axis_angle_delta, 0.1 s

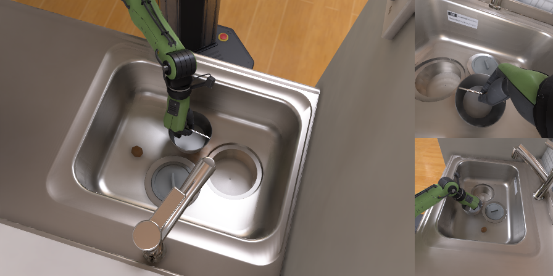R 460 -284 66, 13 30 -95, 56 -81 -18, 0, tips 15 39 125, 17 52 126, 6 43 74, -10 40 66. Camera 859 -511 1134, -31 23 -92, 47 88 6

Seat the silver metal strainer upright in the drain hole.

position: 0.6 0.2 1.9; rotation: -0.14 -0.01 -0.99 0.3; gripper: 0.0; thumb: 0.1 0.4 -0.2; index: 0.0 -0.5 -0.2; middle: 0.0 0.0 -0.1; ring: 0.0 0.0 -0.1
